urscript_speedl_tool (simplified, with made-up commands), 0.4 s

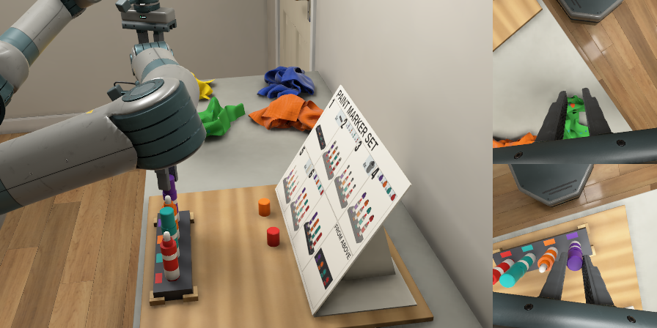R -188 601 975, 0 100 0, 31 0 95, 26. L -256 502 1347, 0 100 0, -93 0 36, 27. Camera 746, -2 50 86, 100 4 0

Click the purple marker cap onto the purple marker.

right: speedl(in_tool([0.001, -0.002, 0.012, 0.00, 0.00, 0.00]), a=5)
right: rq_move(255)
left: speedl(in_tool([0.001, 0.001, -0.001, 0.00, 0.00, 0.00]), a=5)
left: rq_move(201)
